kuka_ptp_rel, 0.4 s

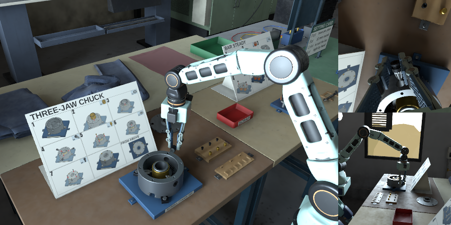R joints 14 33 16 86 -10 63 -103, 572 -27 89, -1 0 -100, -95 -30 1, 21. Torso joints 325. Camera 69 690 805, 50 -67 -55, -79 -61 3

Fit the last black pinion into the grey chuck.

PTP_REL {A1 0.13, A2 0.34, A3 0.23, A4 -0.45, A5 0.17, A6 0.15, A7 -0.45}
GRIP(8.2)
